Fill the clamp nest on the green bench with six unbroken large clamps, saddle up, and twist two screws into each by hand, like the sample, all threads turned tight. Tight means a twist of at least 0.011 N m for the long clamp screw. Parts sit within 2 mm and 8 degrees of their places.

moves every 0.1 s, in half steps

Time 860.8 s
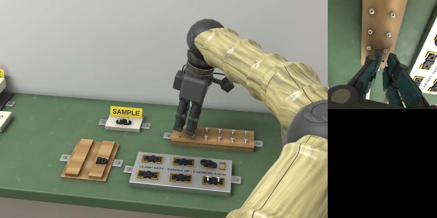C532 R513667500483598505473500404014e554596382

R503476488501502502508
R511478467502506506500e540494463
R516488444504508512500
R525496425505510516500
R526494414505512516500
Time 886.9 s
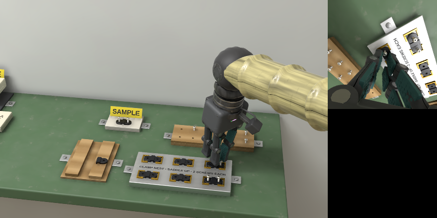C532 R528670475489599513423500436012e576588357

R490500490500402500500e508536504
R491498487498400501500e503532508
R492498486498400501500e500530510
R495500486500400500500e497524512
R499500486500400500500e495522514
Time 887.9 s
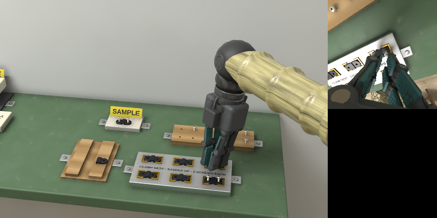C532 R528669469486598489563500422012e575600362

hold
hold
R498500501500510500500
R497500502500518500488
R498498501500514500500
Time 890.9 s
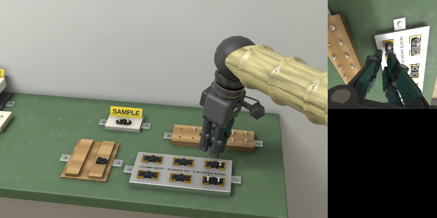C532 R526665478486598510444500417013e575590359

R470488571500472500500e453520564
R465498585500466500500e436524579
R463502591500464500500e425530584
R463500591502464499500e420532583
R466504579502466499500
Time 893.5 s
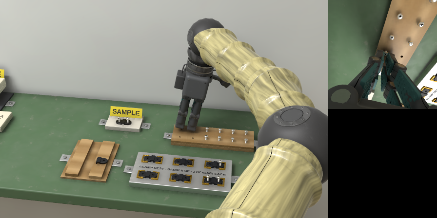C532 R514671508483599502487499401007e546603389

hold
R500488500
R500476497500496500500
R499466486500484500500e512490486
R502464469500468500500
R510472446500450500500
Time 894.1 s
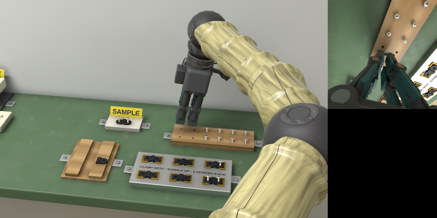C532 R514665505483599500499500400006e548601387

R513482423500436500500
R517494408498424501500e564496446
R521498400498418501500e566502444
R524500404498416501500e560500444
R522500412497418502500e549502452
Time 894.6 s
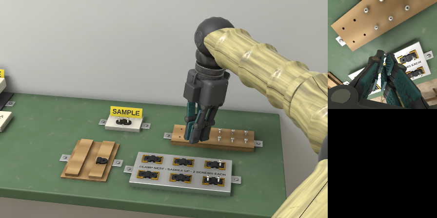C532 R519663482487599490563500422006e564598373

R519502427497426502500e537502463
R516506441498436501500e531502468
R512512462497452500500
R507518480497470500500
R502518493498486501500
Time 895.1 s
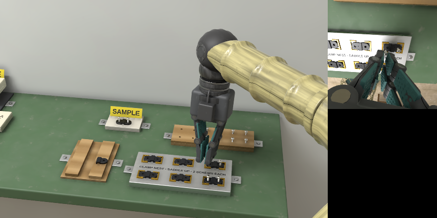C532 R523665468494598484593500463006e571599366

R500512497500496500500
hold
hold
hold
R502502503500500497500
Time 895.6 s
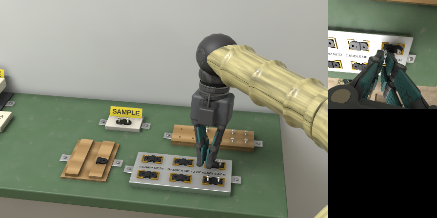C532 R523667468494598484594500465006e572599366

R505502504499500496500
R502502503
R500502500
hold
R500500500
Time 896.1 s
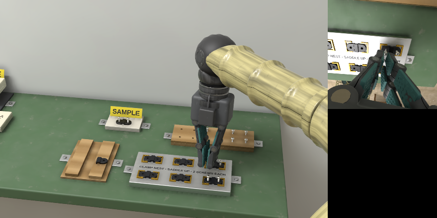C532 R524668469496599483594498465006e571599367

hold
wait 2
R499502498502500499500
R499506498
R500506500
R500506500
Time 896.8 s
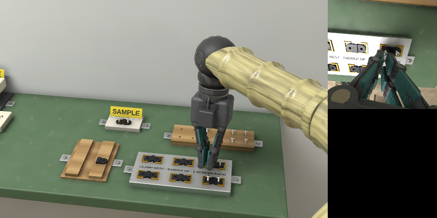C532 R524669469497599484594498465006e571599367

hold
hold
R494502505500544503500e505508496
R489502508501588504500e512508489
R488502511501606504500e512498486
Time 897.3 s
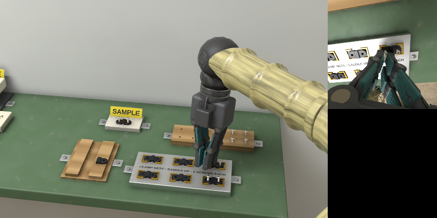C532 R523669469490599486578499438006e572600366

R489502513501606502500e513492483
R492502516500606500500e511492485
R495502516500604500500e510486483
R499502516500604500500e508482484
R501502514500602500500e505474484
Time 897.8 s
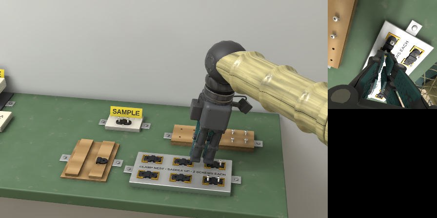C532 R521669473483599501493500400006e575597362

R503502515500598500500e502474489
R507502512500596500500e500472490
R508502511502596499500e497470492
R510502510502596499500e492466496
R510502507500588500500e490468500
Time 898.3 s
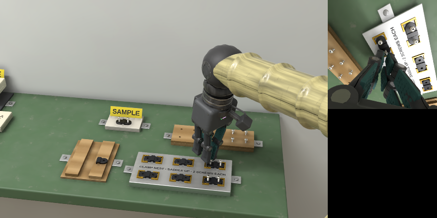C532 R523669477491599514417500444006e574588359

R508502504500570500500e490474503
R503502500500524500506
R495502496500460500500
R488500494500418500500e512532499
R489498491500406500500e513540501
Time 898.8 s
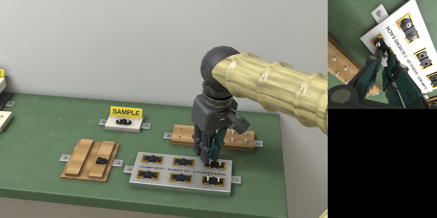C532 R523669477490599514418500442013e574588359

R487498489500404500500e508536504
R489498488498402501500e503532508
R493500488498402501500e500530510
R497500485500400500500e498526511
R498500484500400500500e495522514
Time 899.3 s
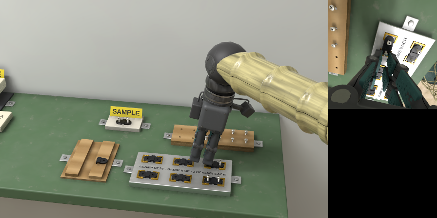C532 R521669473483599501495500400013e575597361

R501498484500398500500e492518516
R504500485498396501500e489516518
R508498487498398501500e489512515
R509498491500412500500e489506515
R505500494500438500494e493504510
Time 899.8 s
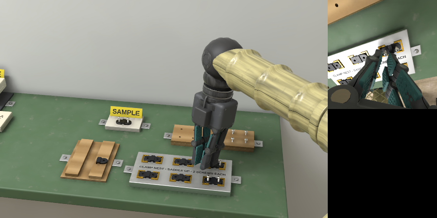C532 R523669469489599487576500435013e573600365

R498500501500502500500
R493500508500566500500e507496490
R491500511500598500500e511494485
R492500513500606500500e511488485
R493500515500604500500e510482483
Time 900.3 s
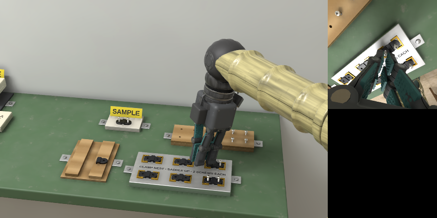C532 R521669471484598494534500406007e574599363

R496500515502602499500e508480484
R501500514502600499500e505476486
R503500515500600500500e503476488
R505500514500598500500e500474490
R508500511500596500500e497470492
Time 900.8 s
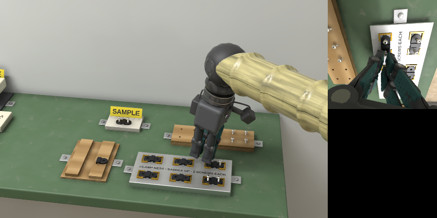C532 R522669475486599509445500416007e575593360

R510500510500596500500e492464496
R510502507500590500500e490466500
R509502506500574500500e488470501
R504500502500534500505e496490501
R495500496500470500500
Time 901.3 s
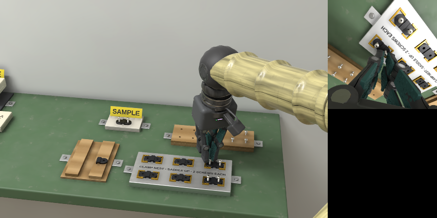C532 R524669477494598516405500469011e573585360

R490500493500422500500e512530499
R489500491500406500500e511538502
R489500491500404500500e506534505
R489500488500402500500e503532508
R492500486500400500500e500528510
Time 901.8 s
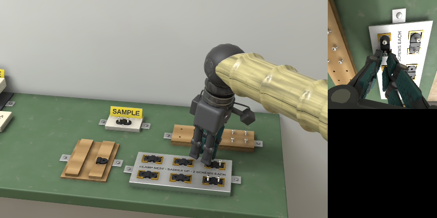C532 R521669475485599507458500409012e575594360

R497500485500400500500e498526511
R499498486498400501500e495524514
R502498486498400501500e492520516
R502500486500398500500e490516517
R507500485500396500500e491512514
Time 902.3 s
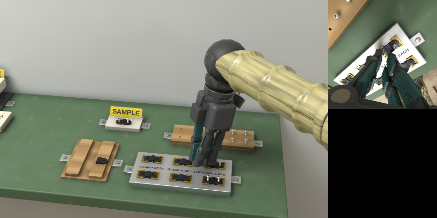C532 R522669471485599492547500412012e574600364

R507498490500410500500e489506515
R507500492500434500495e493506510
R500500500500494500500e500502500
R492500506500560500500e505496494
R491500511500596500500e507488490
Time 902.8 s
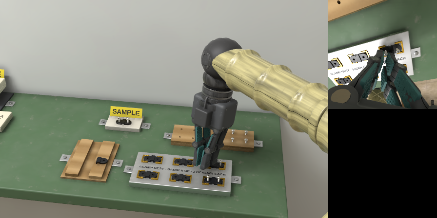C532 R522669470488599488569500427007e573600365

R491500514500606500500e509488486
R493500515500606500497e510484483
R498500514500602500500e508482484
R501500514500600500500e507478485
R503500515502600499500e505476486
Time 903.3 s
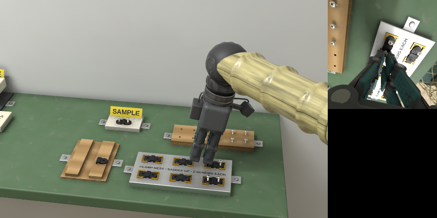C532 R521669474483598503481500402006e575596361

R505500514502598499500e500472490
R508500511500596500500e495468494
R510500510500596500500e494466495
R510500507500592500500e490466500
R509500506500576500500e488470501
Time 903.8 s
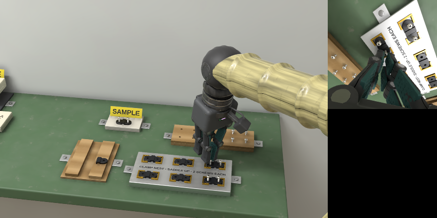C532 R524669477492598515412500453006e574587359

R504500502500540500506e494484499
R496500498500476500500
R491500494500426500500e512530499
R489500491500406500500e511538502
R489500491500404500500e508536504
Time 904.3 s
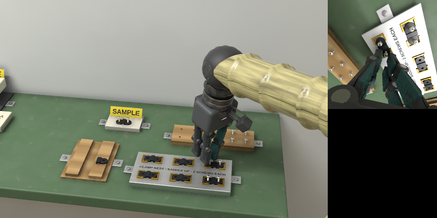C532 R523669476488598513427500432013e575590359

R489498488500402500500e504536509
R492498486500402500500e501532512
R497500485500400500500e497524512
R498500484498400501500e493522515
R499498486498400501500e492520516
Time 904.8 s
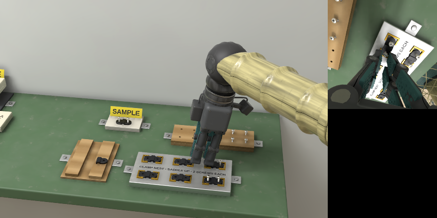C532 R521669472483599498510500400013e575598362

R502500486500398500500e490516517
R508500487500396500500e489510515
R509500489500408500500e491510514
R507500492500428500500e493508510
R505500496500456500500
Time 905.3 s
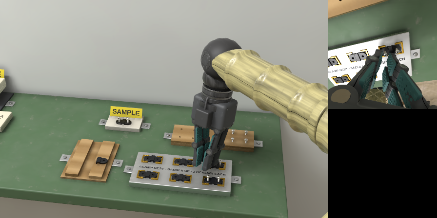C532 R523669469490599486581500442013e573601365

hold
hold
hold
R494500505500544500494
R489500508500586500500e509494489
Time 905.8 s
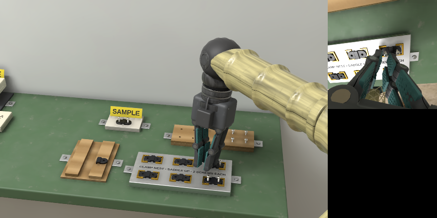C532 R523669469489598486579500438012e572600365

R490498510500604500500e512496486
R492500513500604500500e511490485
R495500516500604500500e508480484
R497498517500604500500e507478485
R501500514502602499500e507478485
